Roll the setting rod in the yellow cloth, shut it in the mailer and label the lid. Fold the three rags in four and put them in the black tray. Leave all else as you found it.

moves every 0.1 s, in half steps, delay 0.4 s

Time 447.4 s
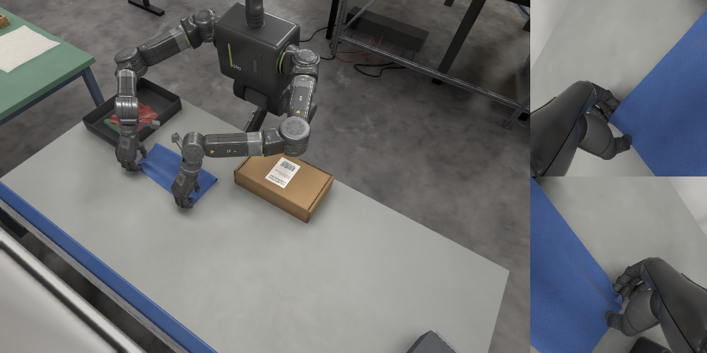C553 R394754452509596527468528410031t515524624i521570625m504570625r488570621l473572609e379711538 L444754417526596514572472563031t515476624i521431625m504430626r488430621l473428609e528699435

R495500497490508503500 L499498496495496509500
R495500497491508505500 L498498494495496509500
R496500495491508505500 L496500493495496509500
R493500495491508505500 L498500491493494511500
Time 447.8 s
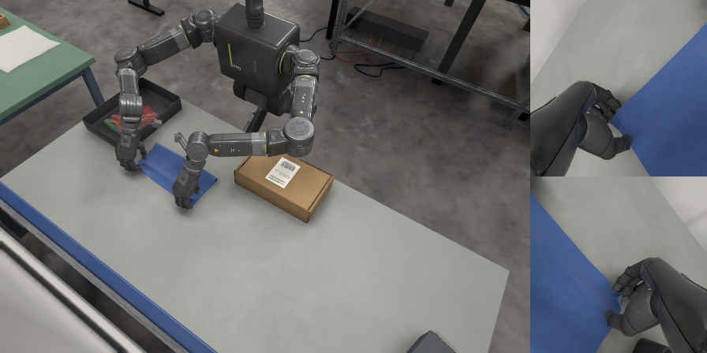C553 R394754451507598518463520409031t515524624i521570625m504570625r488570621l473572609e377712540 L443754416518598510571480567031t515476624i521431625m504430626r488430621l473428609e532699435

R489500493491508505500 L497500487495494509500
R487498490494506502500 L496500485
R484498487497506503500 L493500482498496504500
R481500487497506503500 L493500480498496504500
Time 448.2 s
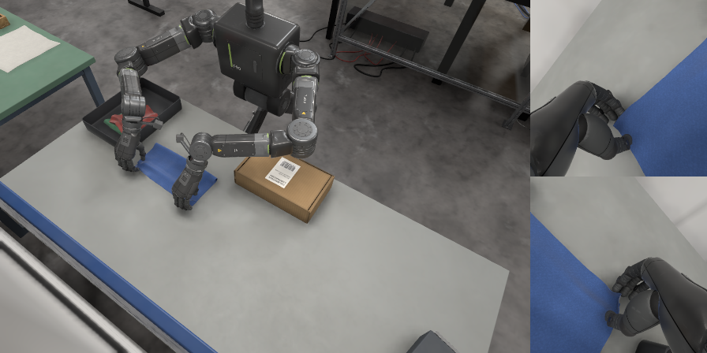C553 R392755450505599511457512410031t515524624i521570625m504570625r488570621l473572609e377713542 L442755414511599507570488570031t515476624i521431625m504430626r488430621l473428609e534700434

R481500487497506503500 L495500478
R481498487496506501500 L493498480498498504500
R480496485 L493496480
R477496488498502501500 L492496478
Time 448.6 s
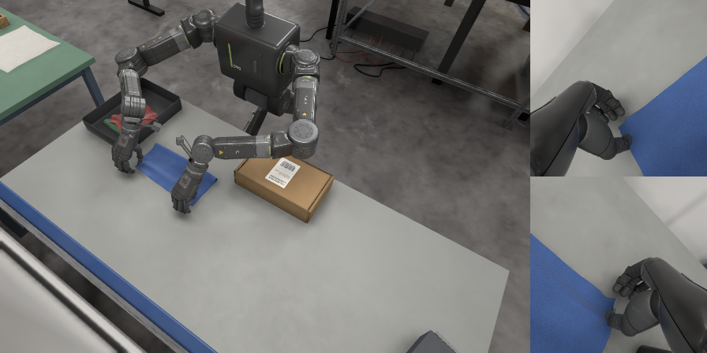C553 R389755447503600507453507412031t515524624i521570625m504570625r488570621l473572609e377714542 L441755411506600505568493573031t515476624i521431625m504430626r488430621l473428609e534701434

R478496487 L492496478498500501500
R480496488497500503500 L493496480
R485496492 L497496484498500501500
R489494499498498501500 L499494490497500503500
